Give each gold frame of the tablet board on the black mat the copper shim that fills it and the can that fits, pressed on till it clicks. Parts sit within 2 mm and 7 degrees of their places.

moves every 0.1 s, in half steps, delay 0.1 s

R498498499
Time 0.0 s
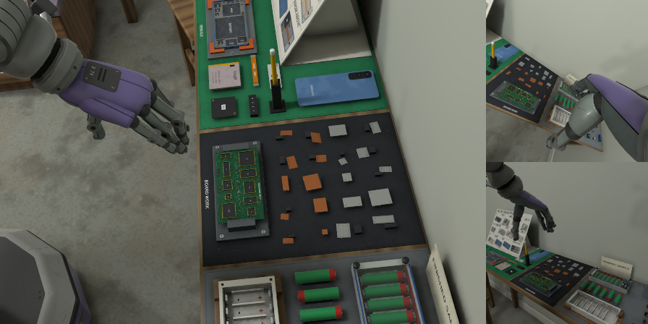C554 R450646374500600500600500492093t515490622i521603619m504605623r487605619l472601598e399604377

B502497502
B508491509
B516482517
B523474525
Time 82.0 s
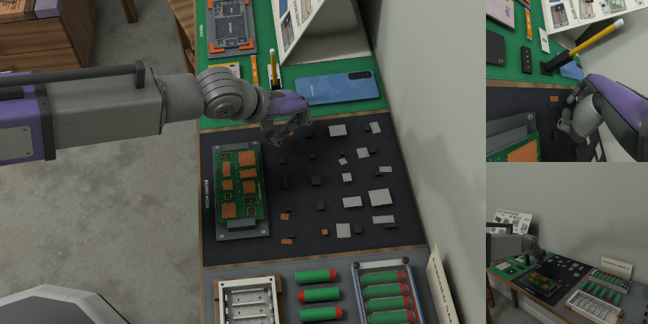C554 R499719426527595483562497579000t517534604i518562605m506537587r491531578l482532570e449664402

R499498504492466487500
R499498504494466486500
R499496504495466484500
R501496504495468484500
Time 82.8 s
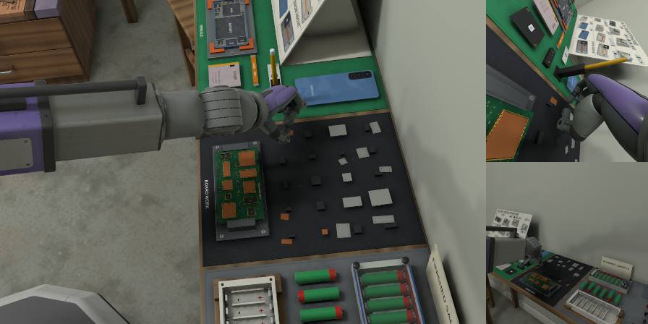C554 R500718430553585495516496599000t517534604i518562605m506537587r491531578l482532570e449667396

R500498508501466484500
R500498508501468484500
R498500506501480490500
R499504502
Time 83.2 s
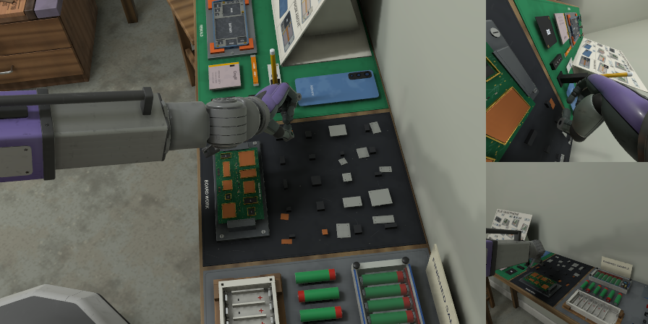C554 R500718432561579507495495600000t517534604i518562605m506537587r491531578l482532570e451669394

hold
R499500497
hold
hold
R499510497
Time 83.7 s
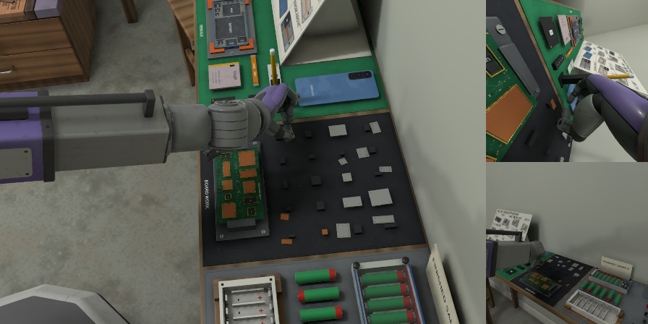C554 R500719432561579508494495600000t517534604i518562605m506537587r491531578l482532570e451670393

R499522497
R501526498
R500522500
R498516499
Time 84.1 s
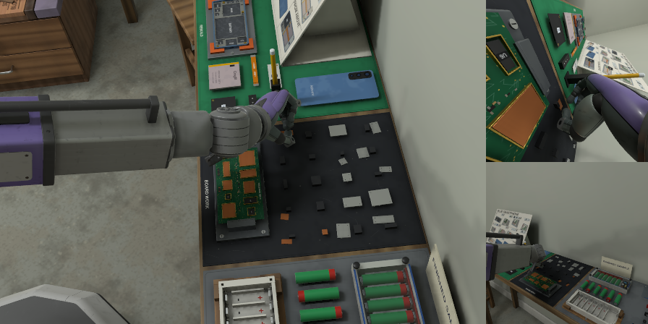C554 R500724432561579508494495600000t517534604i518562605m506537587r491531578l482532570e452675393

R498510499
R499504497
hold
Rt501499501
hold
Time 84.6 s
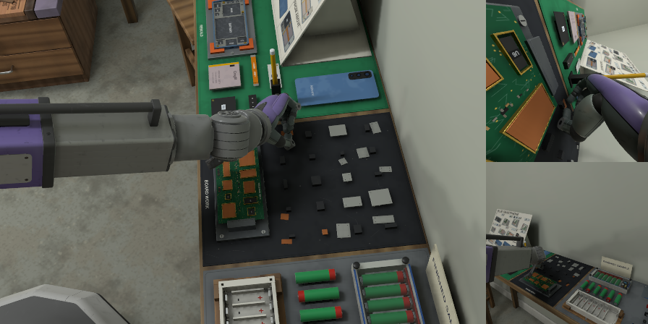C554 R500725432561579508494495600000t517535604i518562605m506537587r491531578l482532570e452676393

Rt501501501i500498500
Rt501504500i501495499
hold
Rt501504500i501495499
Ri501495498
hold
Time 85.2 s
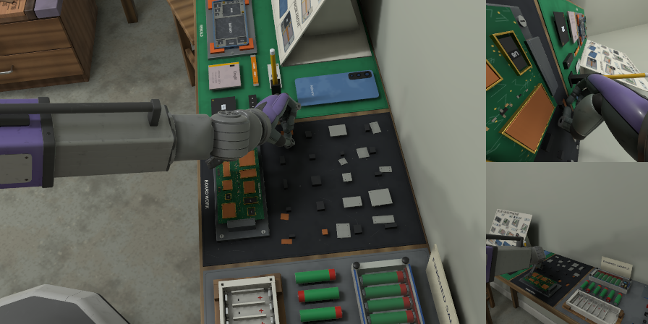C554 R500725432561579508494495600000t517538604i519558604m506537587r491531578l482532570e452676393

Ri500499499
Rt500500499i500497498m500499498r500500498
Rm500498496r500499496l501499497
Rt501501499i501496498m500498496l501499496
R499498497m500498496r500499496
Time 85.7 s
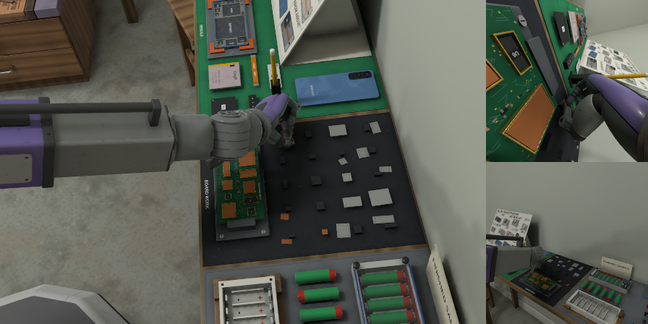C554 R500725432561579508494495600000t517538603i519557603m506536585r491531577l482532569e452676393

R499494497m500498496r500499496l501500497
R501488498m500498496r500499496l501500497
R500474500i500498499m500499496r500499496
R498464499
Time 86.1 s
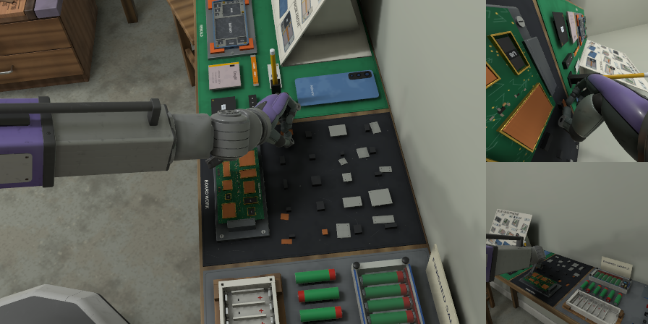C554 R500724432561579508494495600000t518538604i519557603m506533580r491530572l483531564e452675393

R498472499r500500498
R499486497
hold
hold
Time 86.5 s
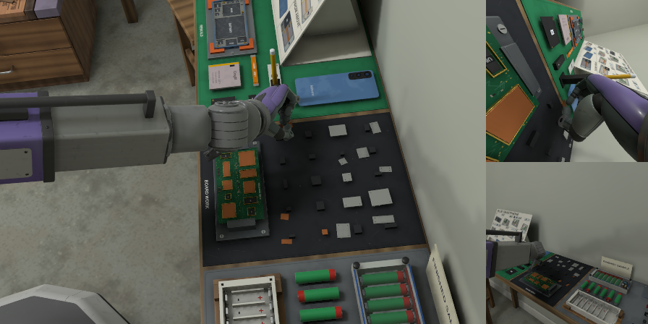C554 R500719432561579508494495600000t518538604i519557603m506533578r492529571l483531563e451671393

hold
R495484488
R489472476
R478474451500498500500
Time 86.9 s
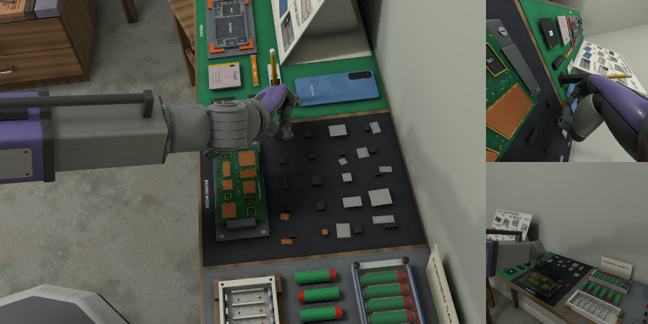C554 R499717430561579508494495600000t518538604i519557603m506533578r492529571l483531563e451670393

R468486429
R465494418498500499500
R464496415
R463498417
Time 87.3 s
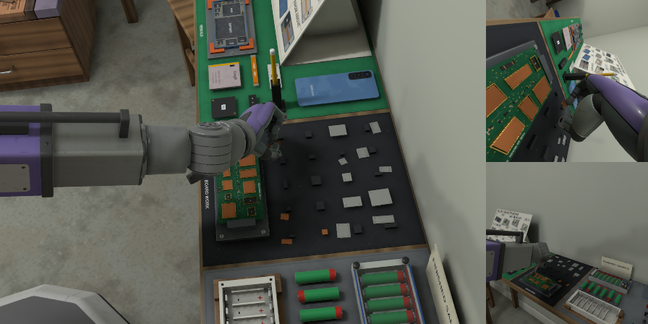C554 R492715414562578508493495600000t518538604i519557603m506533578r492529571l483531563e443666378

R463500417
R463502417497500501500t500503498i501497499
R464504420r500500498
R472506437m500500499l501500500
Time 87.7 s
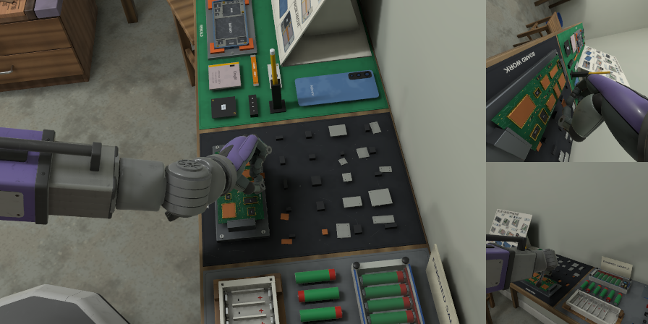C554 R485715398562578508493496600000t518538604i519557604m506533578r492529570l483531562e437666367

R480510456r500500497
R491512476m500500498l501500500
R496514492t500502499m500500499r500500498
R501510498m500500501r500500499l500500501
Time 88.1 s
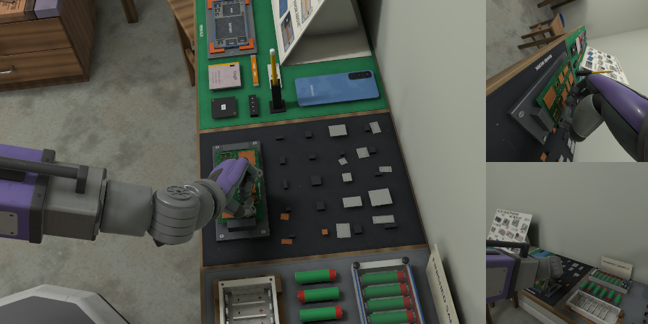C554 R482718390561579507493496600000t518538604i520557604m506533576r492529569l483531562e433668359

R500506500500498500500
Rl500501502
hold
hold
Rt500501499i500499499r499500500l501500500
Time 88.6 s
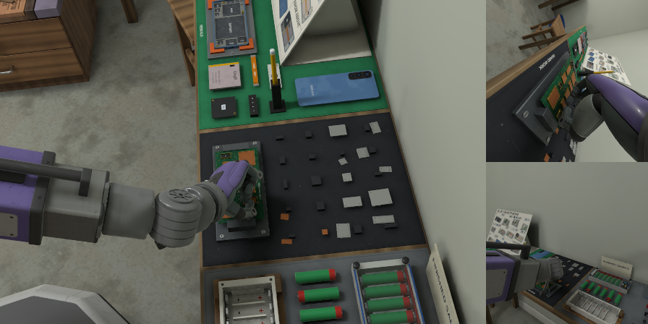C554 R482719390561579508492496600000t517538604i520557604m506533577r492529569l482531563e433668359

Rt501500500i500501500r500500499l500500499
Rt500499500r500500499
hold
Rt499496501i499504501m500501504r500501503l500500502
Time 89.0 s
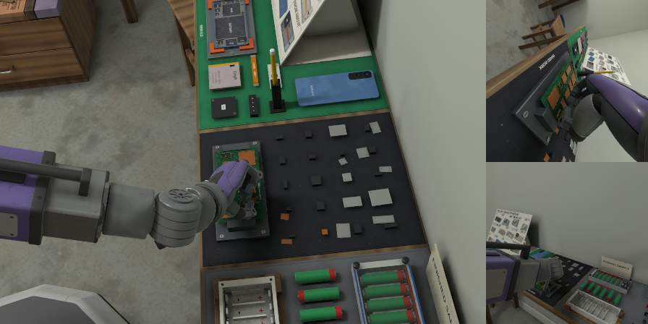C554 R482719390561579508492496600000t518537604i520557604m506533577r492529569l482531562e433668359

Ri499504501m500502506r500500505
Rt500498500m500502507r500500505l501500505
Rm500501503r499501505l500501506
R500496500496500505500m500501503r499502504l500501506
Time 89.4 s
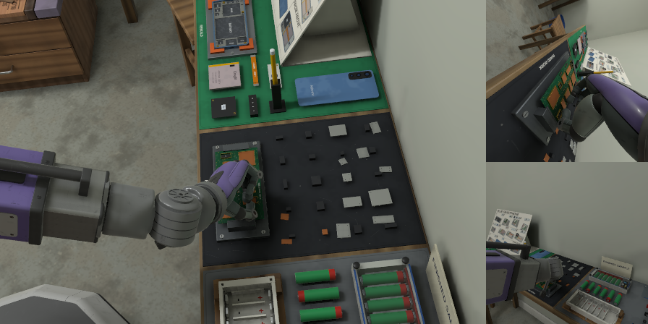C554 R482719390561579508492496600000t517534604i519561605m507535584r492530574l482531566e433668359

R502492501489502513500m500501502l500501502
R493492496485502522500l500501502
R475496486481502526500
R471500485485502521500
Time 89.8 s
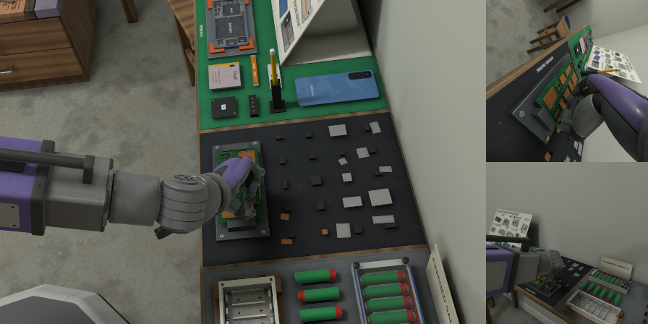C554 R481718390552586500493504600000t517534604i519561605m507536586r491532578l482532569e436664361

R484504491493502510500
R499504497
R503502499
R504500499
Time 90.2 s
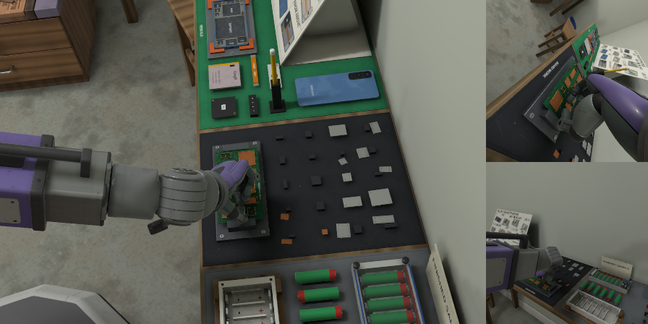C554 R478719388546589495494509599000t517534604i519561605m507536586r491532578l482532570e436662362

R507500498
R506496495
R502492492
R506492487
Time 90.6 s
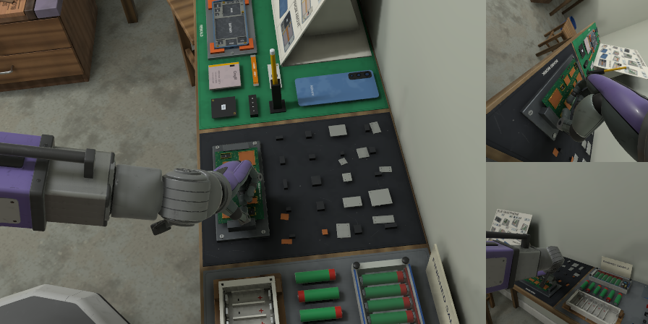C554 R479718387546589495494508599000t517534604i519561605m507536586r491532578l482532570e437662361

R518496483
R519500485
R510506495
R501506503
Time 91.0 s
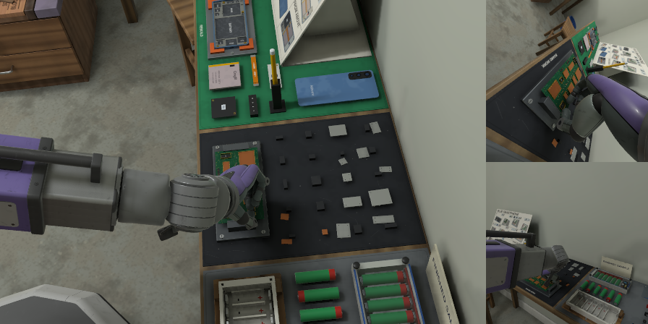C554 R482719385546589495494508599000t517534604i519561605m507536586r491532578l482532570e440662359

R498502508
R498498508
R498498508
hold
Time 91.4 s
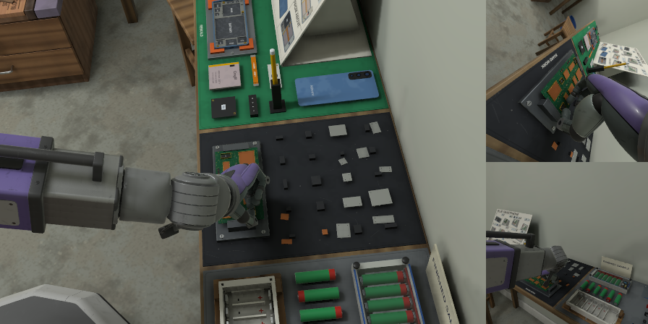C554 R482719386546589495494509599000t517534604i519561605m507536586r491532578l482532570e440662361

R497500501
hold
hold
R500498500i499501500
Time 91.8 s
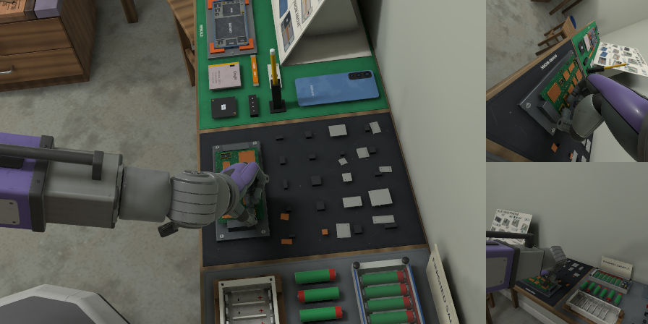C554 R482719387546589495494508599000t517534604i519561605m507536586r491532578l482532570e440663361

hold
hold
R500500500
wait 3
R500492500t500502499i500498499
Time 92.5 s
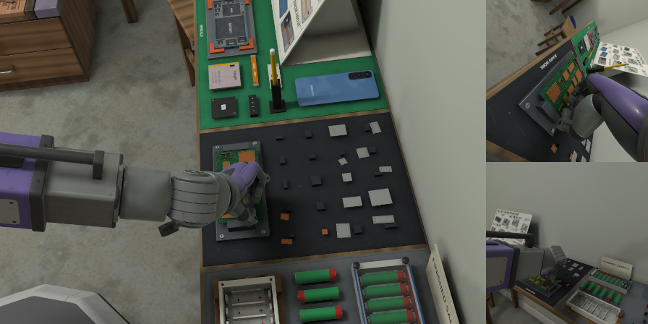C554 R482719387546589495494508599000t517534604i518562604m507536586r491532578l482532570e440663361

R500486500499500502500t501504498i501496498m500499498r500499497l501500499
R508482496500500508500t500506497i501494497m500498496r500499496l501499496
R522484490501500517500t500499501i500501501m500501501r500499500l500500501
R548488481502498526500r500500502
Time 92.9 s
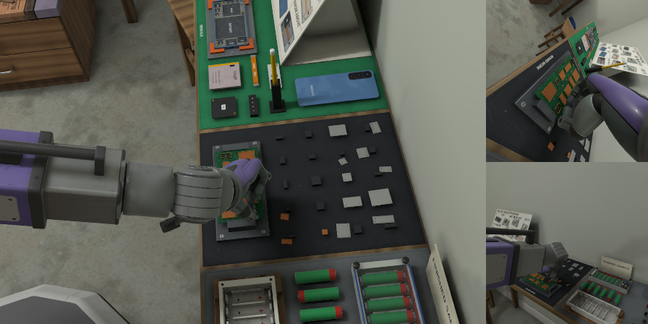C554 R484716386540591495493508599000t518538602i519558603m507535584r491531576l482532567e445659361

R569494473503496530500
R579498470503496530500
R579498470502498532500
R578500472501498532500
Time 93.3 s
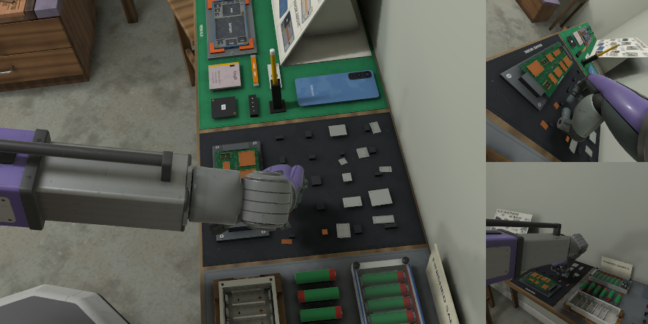C554 R499716381518598498489504599000t518535604i519561604m507537587r491531579l482532570e471659355

R576504471501496532500
R560508477501496530500
R541510483502496528500
R519508491501498517500
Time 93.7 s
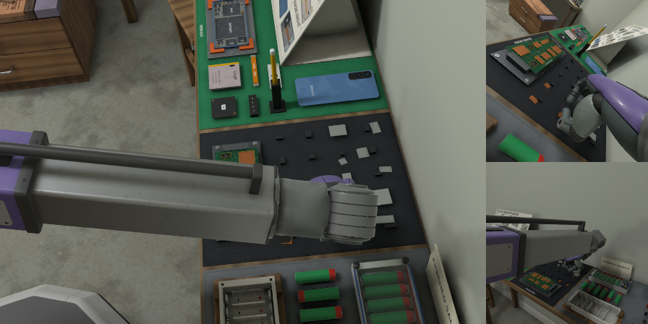C554 R511718376496600499486501599000t518535604i519561604m507537587r491531579l482532570e496662351

R505506497
hold
hold
hold
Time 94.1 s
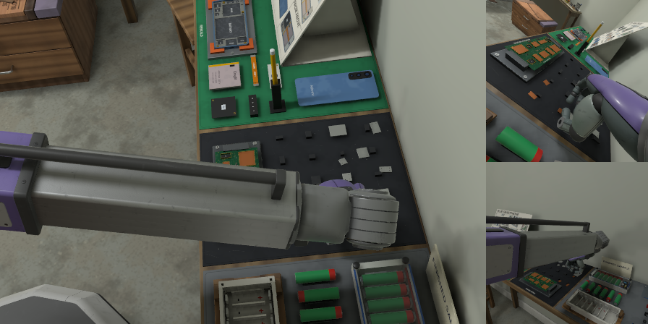C554 R512719376493600499486500599000t518535604i519561605m507537587r491531579l482532570e498663350

hold
hold
R496498499
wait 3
R498510499
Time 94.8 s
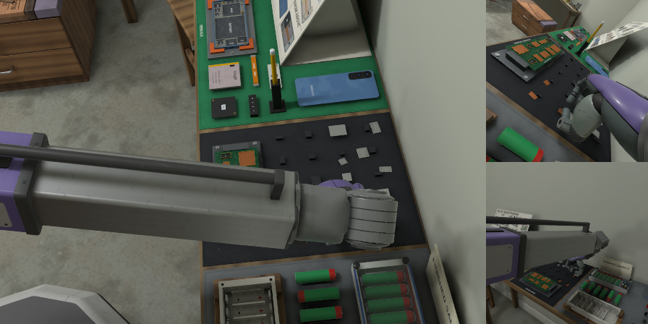C554 R512719376493600499486500599000t518535604i519561605m507537587r491531579l482532570e498663350

R498522499
R498524499
R498520499
R498514499
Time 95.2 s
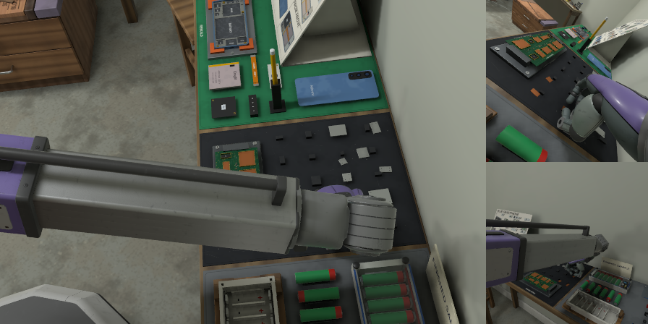C554 R511724376493600499485500599000t518535604i519561605m507537587r491531579l482532570e498668350

R498510499
hold
hold
hold
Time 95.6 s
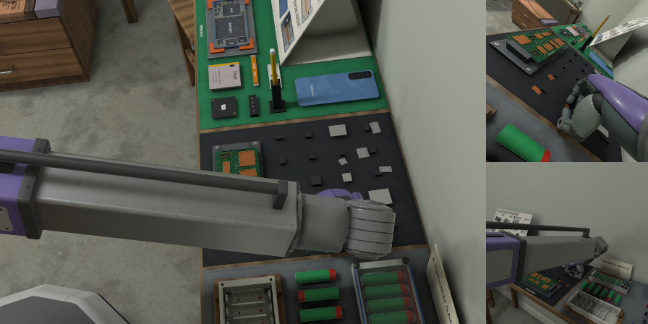C554 R511725376493600499485500599000t518535604i519561605m507537587r491531579l482532570e498669350

Rt500503500i500497499
Rt500505500i501495499
hold
Ri501495499
Rt500499499i500499499r500500499
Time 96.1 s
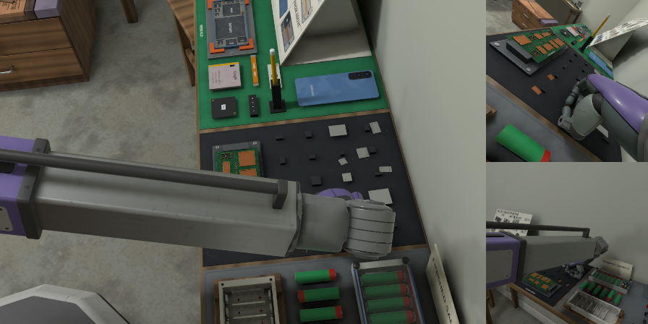C554 R511725376493600499486500599000t518539604i520557604m507537587r491531579l482532570e498669350

Rt500500498i500498498m500498496r500499496l501500498
Rl501499496
R499496497t500503499i500497499m500498496r500499496
R498494499m500498496r500499496l501499496
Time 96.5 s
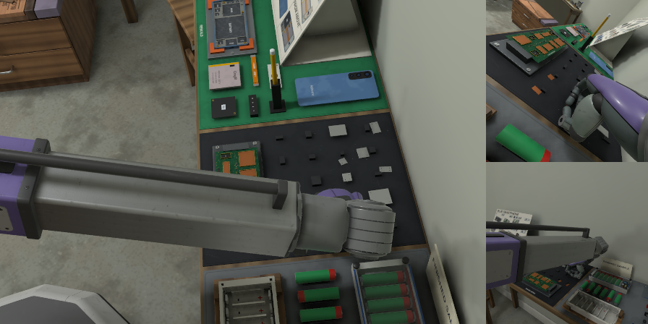C554 R511725376493600499485500599000t518538603i519555602m507535583r491530576l482531567e498669350

R498490499m500498496r500499496l501500496
R497480501m500499496r500499496
R493466502m500499497r500499496l501500498
R479460506m500500497r500500496
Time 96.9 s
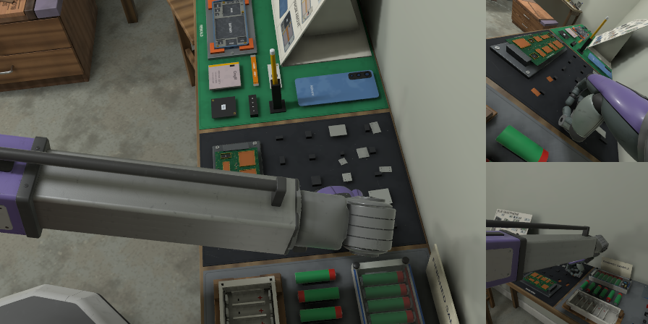C554 R511721376493600499486500599000t518538604i519555603m507533578r491529571l483531562e497665351

R460464515
R437474526
R420488534
R409496536
